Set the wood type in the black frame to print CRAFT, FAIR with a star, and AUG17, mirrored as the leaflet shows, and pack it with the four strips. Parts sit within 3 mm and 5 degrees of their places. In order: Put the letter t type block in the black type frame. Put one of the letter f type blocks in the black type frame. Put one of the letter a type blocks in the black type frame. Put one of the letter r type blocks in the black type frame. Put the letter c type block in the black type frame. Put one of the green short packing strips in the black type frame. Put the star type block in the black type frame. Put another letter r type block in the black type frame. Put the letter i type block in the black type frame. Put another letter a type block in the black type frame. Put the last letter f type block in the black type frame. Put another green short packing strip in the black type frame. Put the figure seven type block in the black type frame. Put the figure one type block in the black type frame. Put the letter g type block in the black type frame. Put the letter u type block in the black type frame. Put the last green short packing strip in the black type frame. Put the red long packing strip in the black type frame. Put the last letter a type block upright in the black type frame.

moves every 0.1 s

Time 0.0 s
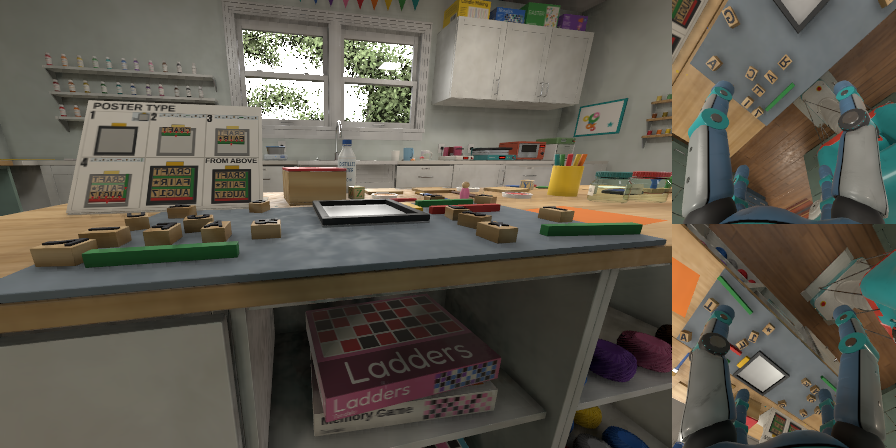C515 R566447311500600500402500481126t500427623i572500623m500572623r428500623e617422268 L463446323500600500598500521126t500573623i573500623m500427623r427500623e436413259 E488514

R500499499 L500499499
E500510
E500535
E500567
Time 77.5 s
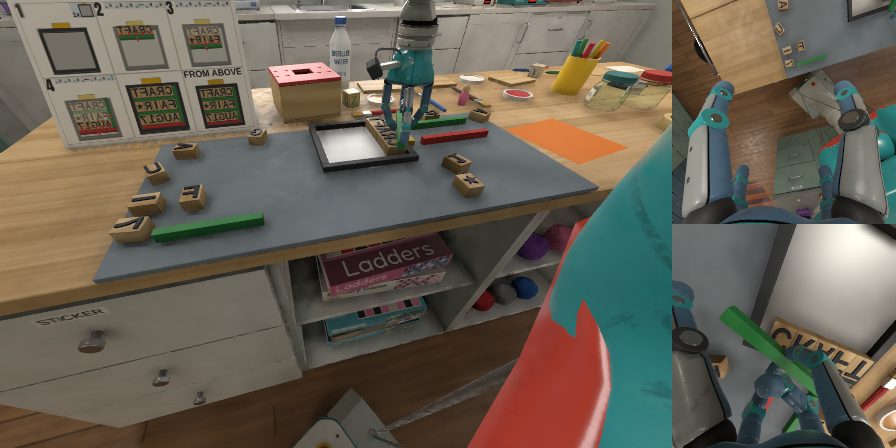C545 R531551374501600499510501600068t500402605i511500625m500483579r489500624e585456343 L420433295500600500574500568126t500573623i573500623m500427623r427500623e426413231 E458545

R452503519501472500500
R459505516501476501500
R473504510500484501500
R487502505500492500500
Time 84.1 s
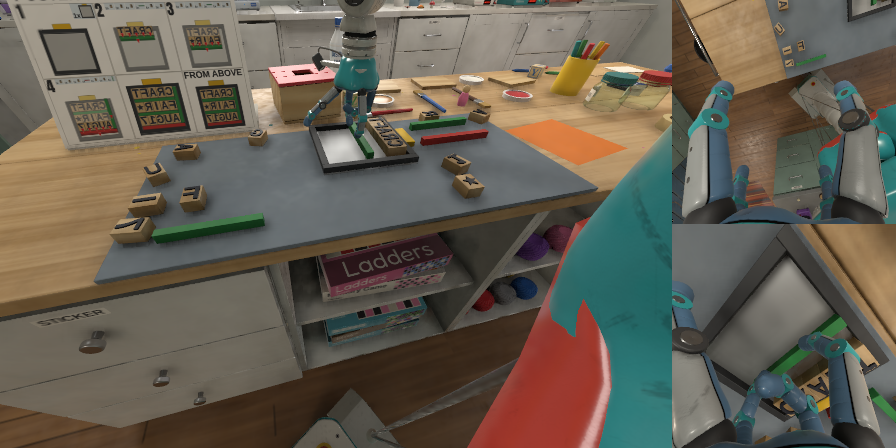C545 R510556379499600500598501522068t500402605i530500624m500483579r470500623e562463346 L418434294500600500574500567126t500573623i573500623m500427623r427500623e424414230 E458545

R501501499
R501505499
R501509499
R501510500
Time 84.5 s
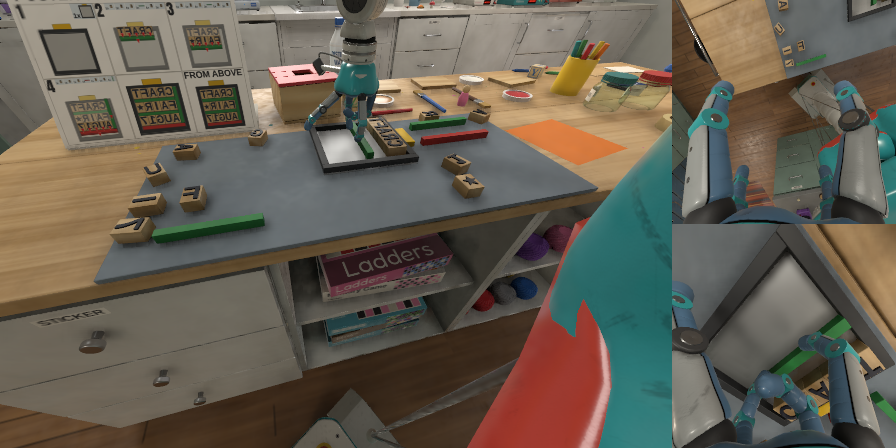C545 R510559379499600500598501522068t500402605i530500624m500483579r470500623e562465346 L418434294500600500574500567126t500573623i573500623m500427623r427500623e424414230 E458545

R501510500
R501506499
R503502500
R507499501
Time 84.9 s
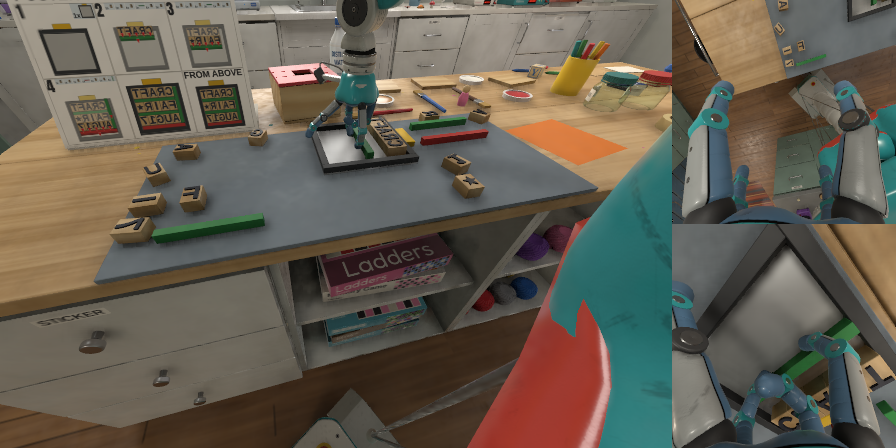C545 R511562379499600500598501522068t500402605i530500624m500483579r470500623e561467346 L418434294500600500574500567126t500573623i573500623m500427623r427500623e424414230 E458545

R510498502
R511499502
R511499502
R511498501
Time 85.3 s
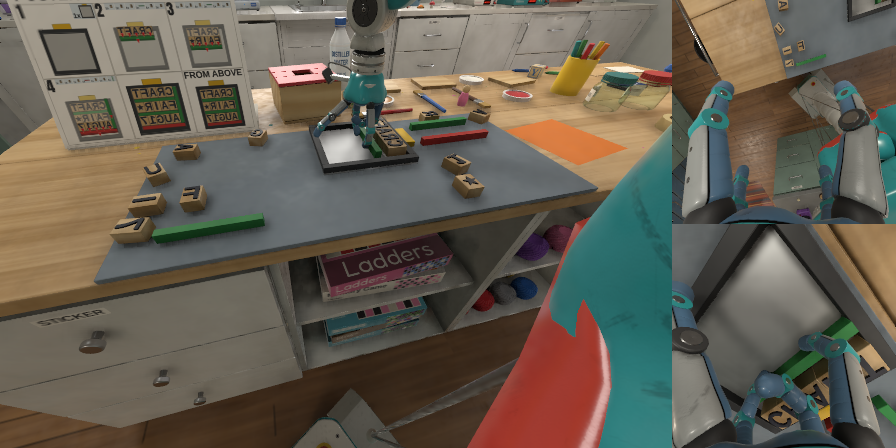C545 R515562380499600500598501522068t500402605i530500624m500483579r470500623e564466346 L418434294500600500574500567126t500573623i573500623m500427623r427500623e424414230 E458545

R510498501
R507498501
hold
R499499499
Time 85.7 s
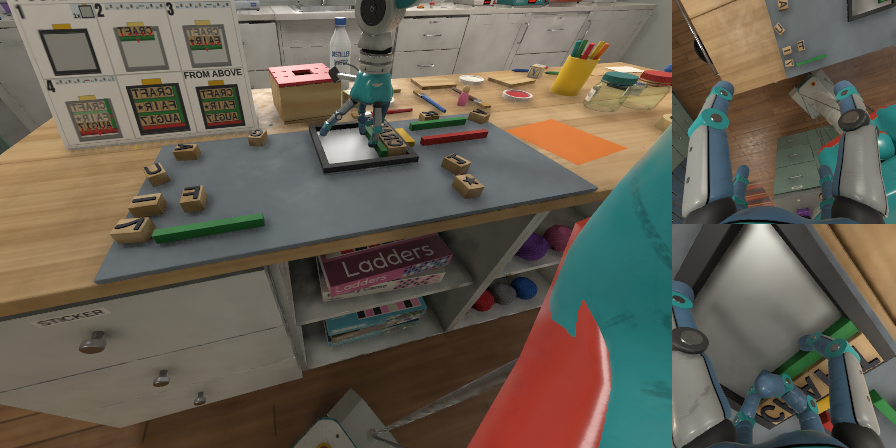C545 R518562380499600500598501522068t500402605i530500624m500483579r470500623e566466346 L418434294500600500574500567126t500573623i573500623m500427623r427500623e424414230 E458545

R498499499
R498498499
hold
hold
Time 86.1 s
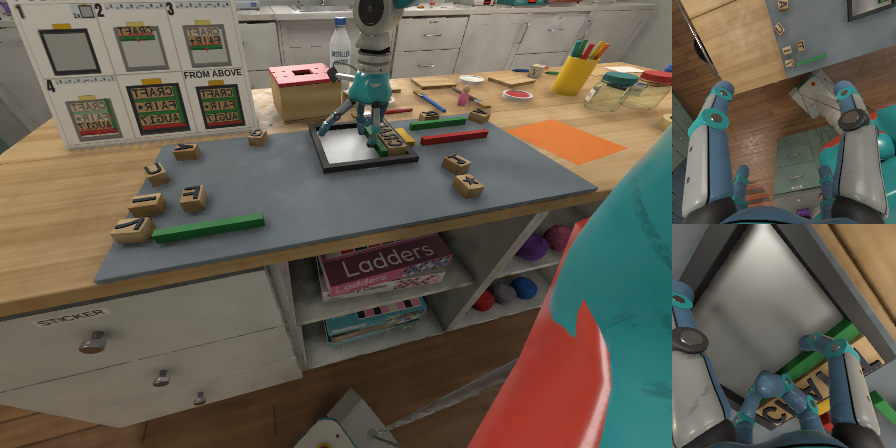C545 R517562380499600500598501522068t500402605i530500624m500483579r470500623e566466346 L418434294500600500574500567126t500573623i573500623m500427623r427500623e424414230 E458545

hold
R500494500
R501488499
R502480498501503501500
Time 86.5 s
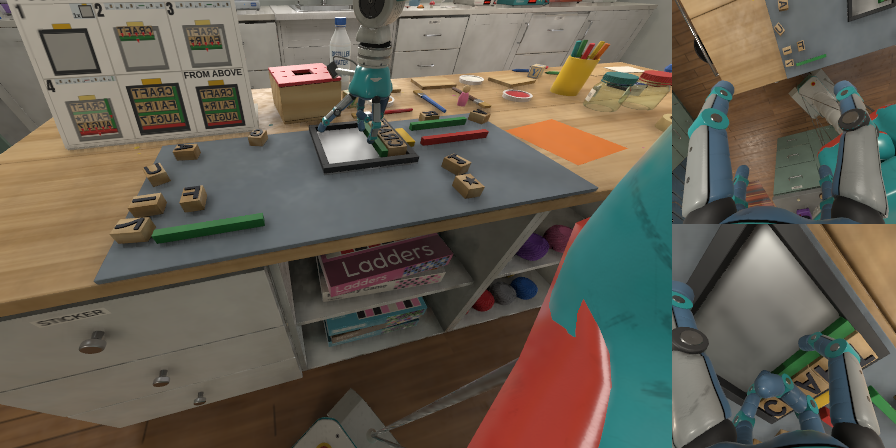C545 R517559380499600500598501522068t500402605i530500624m500483579r470500623e566465346 L418434294500600500574500567126t500573623i573500623m500427623r427500623e424414230 E458545

R504476496500508501500
R510481489500520500500e512482497
R517490483500533499500
R521496478500543499500
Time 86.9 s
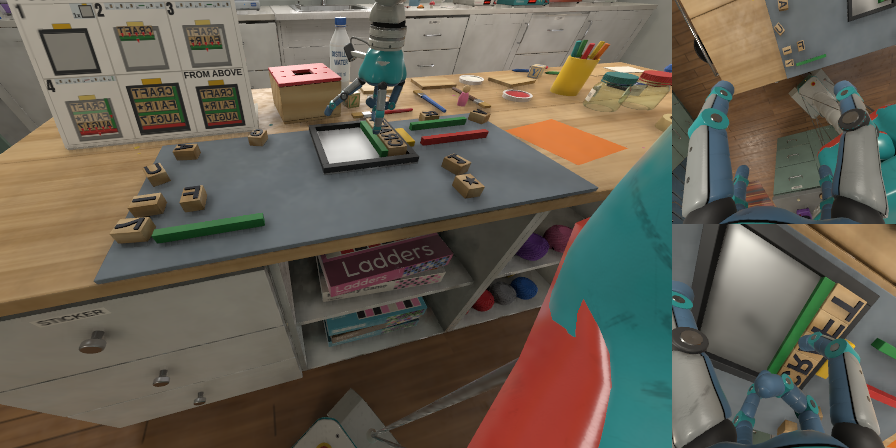C545 R522553375499600501599502484068t500402605i530500624m500483579r470500623e572457344 L418434294500600500574500567126t500573623i573500623m500427623r427500623e424414230 E458545

R523498475499550500500
R524499474499552500500
R524498475499552500500
R524498474499552499500e520491491
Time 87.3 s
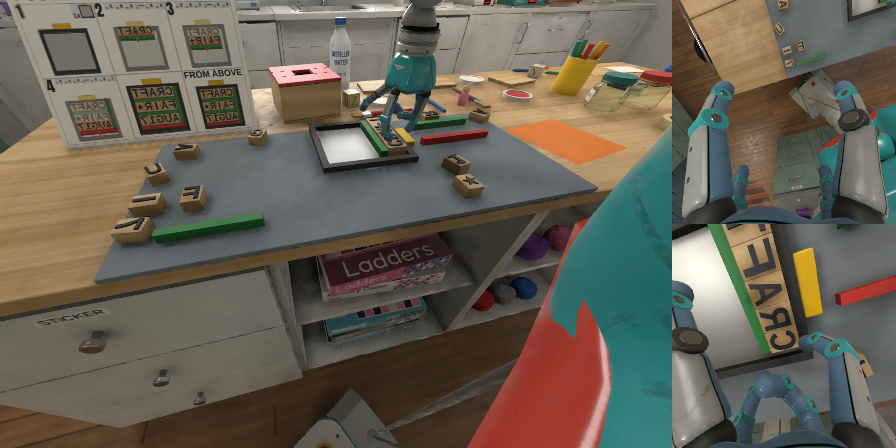C545 R533552363499600501558501419068t500402605i530500624m500483579r470500623e583453341 L418434294500600500574500567126t500573623i573500623m500427623r427500623e424414230 E458545

R524499474499552499500e518491491
R524499475500552500500
R524499475500552500500
R524499474499552500500
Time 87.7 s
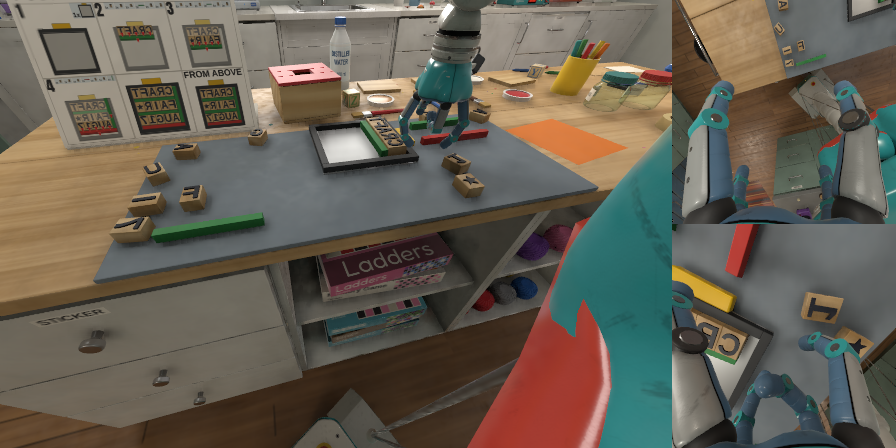C545 R543552352500600501483501401068t500402605i530500624m500483579r470500623e592450336 L418434294500600500574500567126t500573623i573500623m500427623r427500623e424414230 E458545

R523499474499551500500
R523499475499552500500
R524499475499551500500
R522499476500548500500
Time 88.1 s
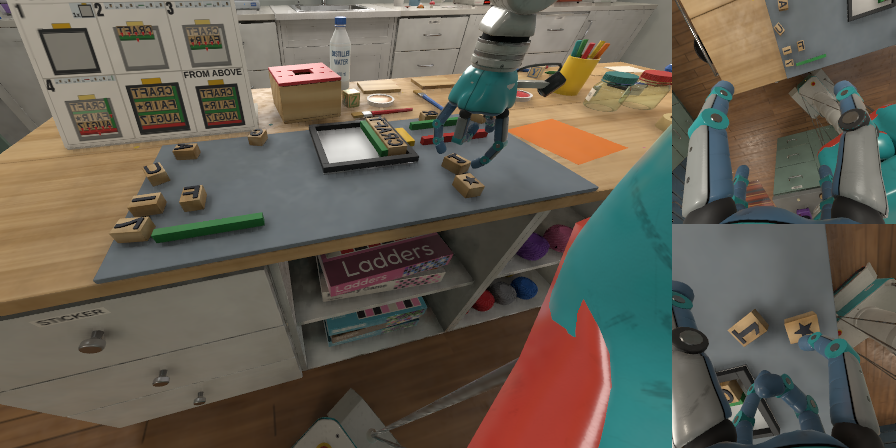C545 R553552341500600500419500441068t500402605i530500624m500483579r470500623e603449329 L418434294500600500574500567126t500573623i573500623m500427623r427500623e424414230 E458545

R519499479500542500500
R513499486499529500500
R507499493499516500500
R503499497
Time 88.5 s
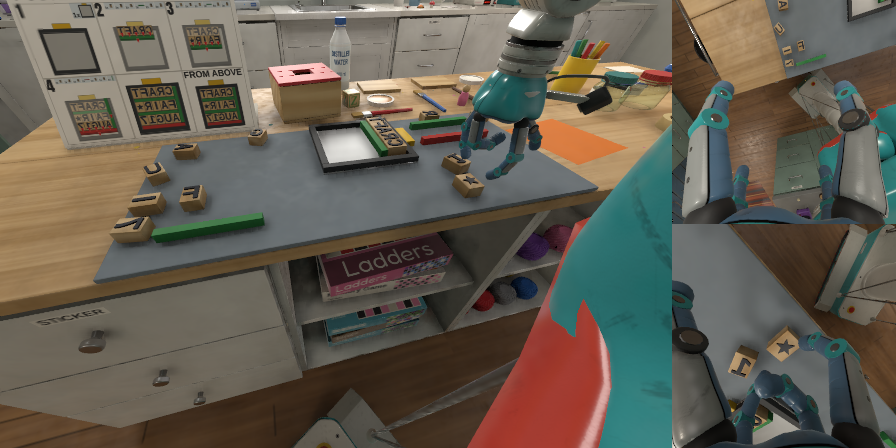C545 R558552336500600500403500475068t500402605i530500624m500483579r470500623e608448324 L418434294500600500574500567126t500573623i573500623m500427623r427500623e424414230 E458545

hold
R500499499500500500500
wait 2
R500500500
R499503500
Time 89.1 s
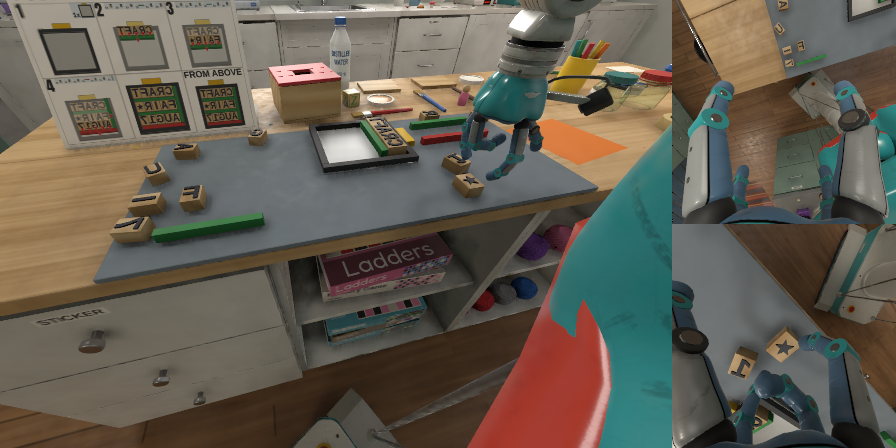C545 R558553336500600500403500476068t500402605i530500624m500483579r470500623e608448324 L418434294500600500574500567126t500573623i573500623m500427623r427500623e424414230 E458545

R499508500500501499500
R499512501
R499515501
R500514499
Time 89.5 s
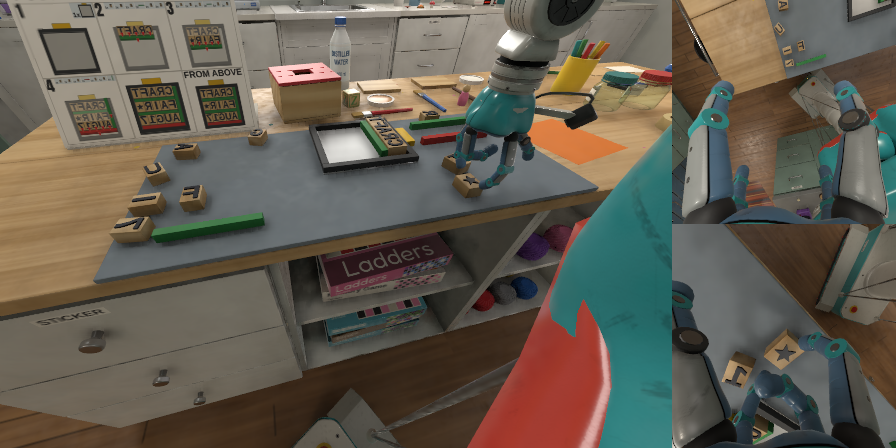C545 R557558336501600500403500476068t500402605i530500624m500483579r470500623e605451328 L418434294500600500574500567126t500573623i573500623m500427623r427500623e424414230 E458545

R501509499
R501504499
R500501500
hold
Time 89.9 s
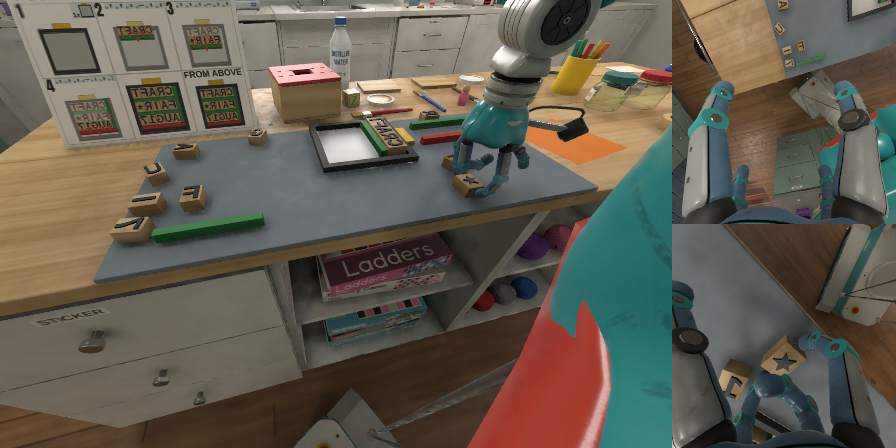C545 R557561336501600500403500476068t500402605i530500624m500483579r470500623e603452330 L418434294500600500574500567126t500573623i573500623m500427623r427500623e424414230 E458545

hold
hold
Ri490500500r510500500
hold
hold
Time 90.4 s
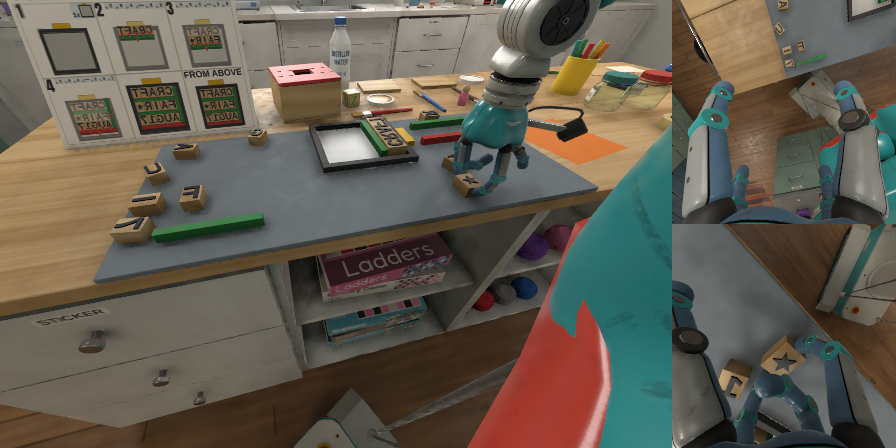C545 R557561336500600500403500476068t500402605i525500625m500483579r475500624e603452330 L418434294500600500574500567126t500573623i573500623m500427623r427500623e424414230 E458545

Ri491500498r509500499
Ri487500496r513500497
Ri483500494
Ri481500492
Ri481500492
Ri481500492
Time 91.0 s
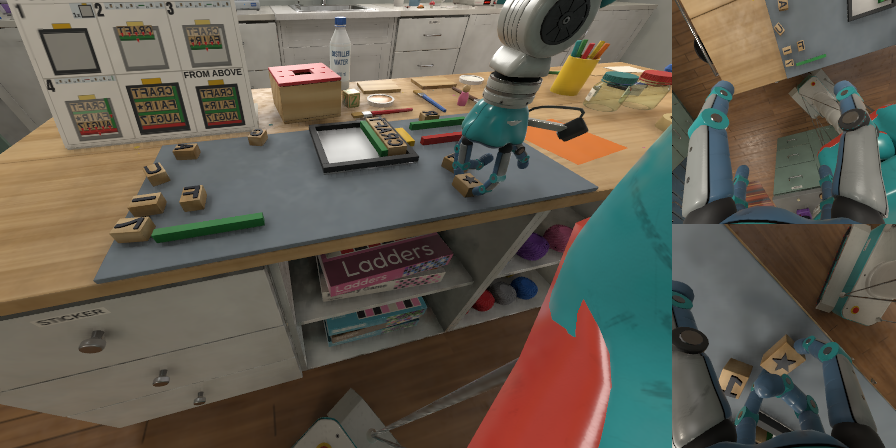C545 R557561336500600500403500476068t500402605i524500624m500483579r475500625e603452330 L418434294500600500574500567126t500573623i573500623m500427623r427500623e424414230 E458545

hold
hold
R501495500
R501489500
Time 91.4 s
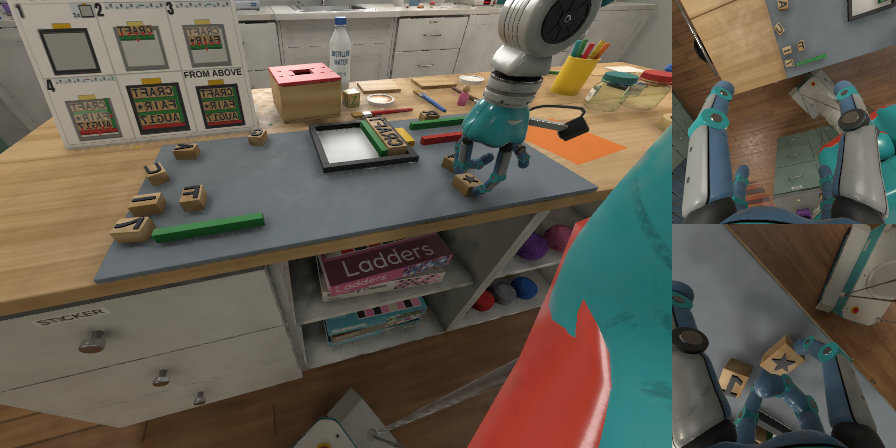C545 R557560336500600500403500476068t500402605i522500624m500483579r474500626e604452329 L418434294500600500574500567126t500573623i573500623m500427623r427500623e424414230 E458545

R500480499
R499475499500498500500
R498482502501492500500
R495491507501485500500
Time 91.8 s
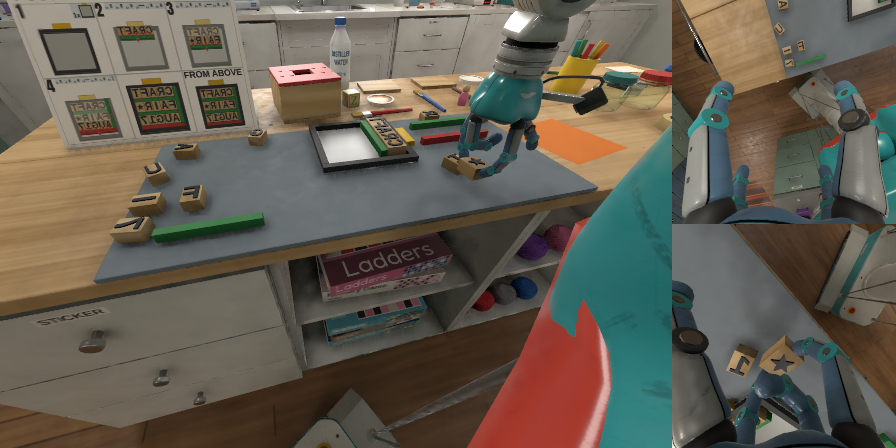C545 R557552336500600501404501471068t500402605i522500624m500483579r473500626e607448325 L418434294500600500574500567126t500573623i573500623m500427623r427500623e424414230 E458545

R491496512501474501500
R488498515501464501500
R486499516501459501500
R485499517501458501500e486501511
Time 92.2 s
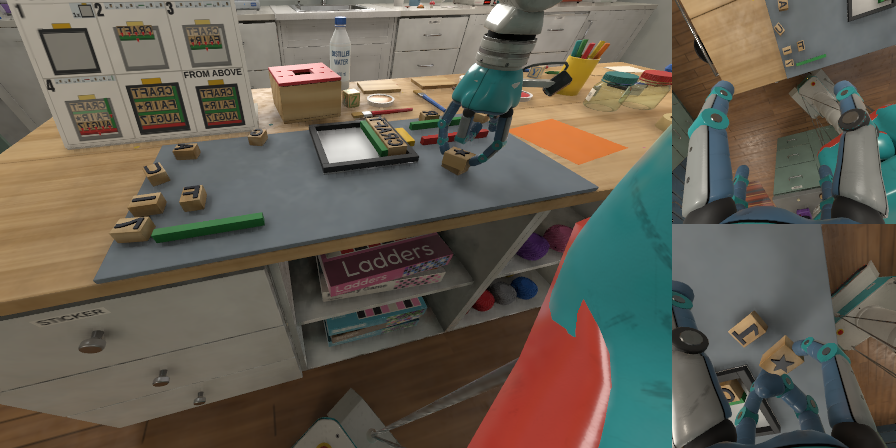C545 R552552343499600502430500429068t500402605i522500624m500483579r473500626e604449328 L418434294500600500574500567126t500573623i573500623m500427623r427500623e424414230 E458545

R485499518501458501500e485500511
R486498518501457501500
R486499517501457501500
R486499517501458502500
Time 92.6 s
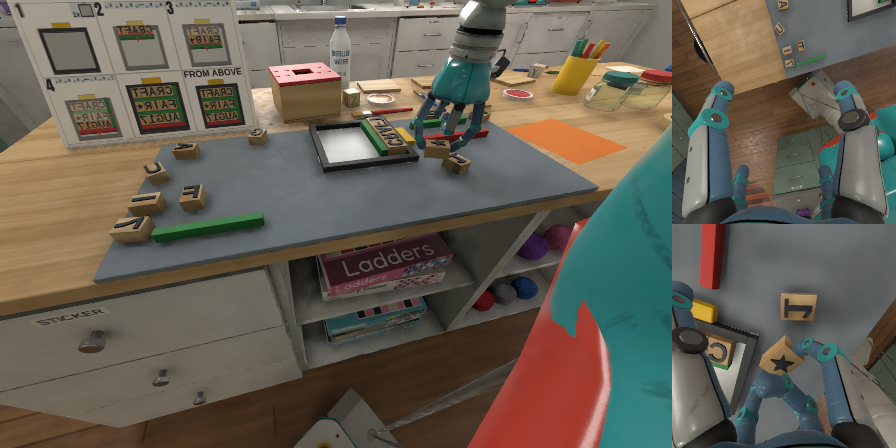C545 R546551353497600501488501401068t500402605i522500624m500483579r473500626e599449335 L420433295500600500574500568126t500573623i573500623m500427623r427500623e426413231 E458545

R486499517500457502500
R486498518500457501500
R485498518500457501500e483504510
R485499517500457501500e481503510
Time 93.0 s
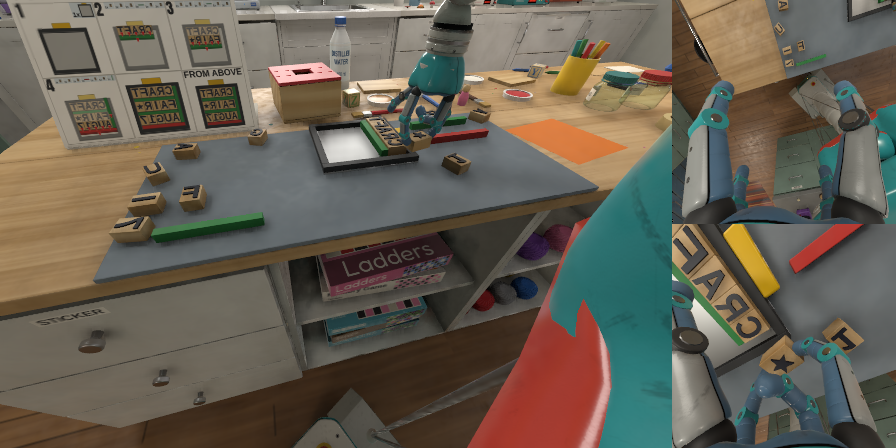C545 R539551361495600498551500414068t500402605i522500624m500483579r473500626e593451339 L420433295500600500574500568126t500573623i573500623m500427623r427500623e426413231 E458545

R486499517500457501500
R486498518499457501500
R485498517499457501500
R485498517499457501500
